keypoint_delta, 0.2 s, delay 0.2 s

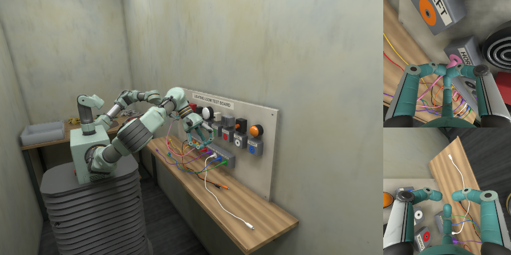R 50 356 830, 50 81 -30, -69 59 42, 22, tips 0 -19 133, 16 9 133, -16 10 132. L -101 399 1442, 63 70 33, 62 -71 33, 1, tips 0 6 130, 8 -4 133, -9 -4 133. Base. Camera 640, -1 31 95, 100 4 0

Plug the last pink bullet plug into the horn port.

R500500500496503502503497498t500500500i500500500m500500500 L514498508498503499504497502t500497498i488506491m512506491 B500500500
